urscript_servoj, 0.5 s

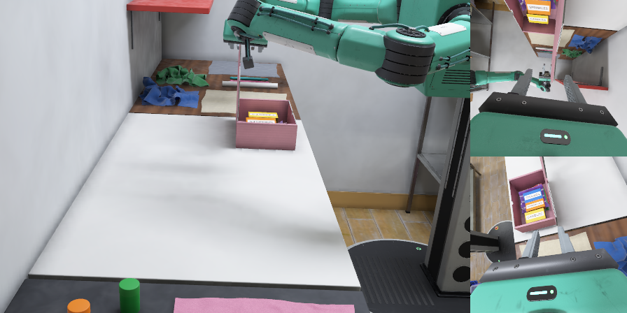R joints 79 54 -71 92 117 -72 -51, 635 -222 238, 4 68 -73, 100 -8 -3, 36. L joints 88 51 -82 87 142 -65 109, 645 168 308, -4 -87 -49, 99 -8 6, 64. Torso joints 615. Base. Camera 688 1598 570, -2 -93 -38, -100 0 4
servoj([1.3787, 0.9454, -1.2475, 1.6067, 2.0472, -1.2608, -0.8911]) # right
rq_move(171) # right
servoj([1.5408, 0.8880, -1.4284, 1.5133, 2.4814, -1.1410, 1.9077]) # left
rq_move(106) # left
set_torso([0.615])
set_base([0.000, 0.000, 0.0000])

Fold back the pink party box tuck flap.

servoj([1.3699, 0.8896, -1.2266, 1.5311, 2.0719, -1.2887, -0.9865]) # right
servoj([1.5125, 0.8688, -1.4115, 1.4834, 2.5247, -1.0825, 1.9597]) # left
set_base([0.000, 0.000, 0.0004])
